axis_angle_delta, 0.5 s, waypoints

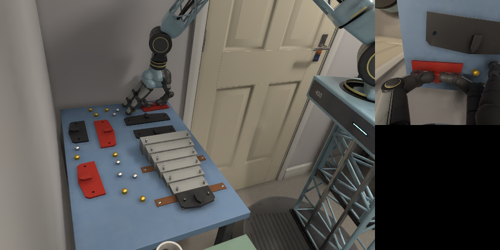R 693 -318 8, 4 -8 -100, 93 36 0, 8, tips 0 -18 156, 30 119 162, 0 13 158, -30 113 167. Camera 743 665 555, -17 -83 -54, -99 13 11

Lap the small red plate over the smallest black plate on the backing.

position: -0.1 1.0 5.6; rotation: 0.86 0.51 -0.01 0.7; gripper: 0.0; thumb: 0.0 0.9 -0.3; index: 0.0 -1.5 1.0; middle: 0.0 -1.4 -0.7; ring: 0.0 -0.5 0.3
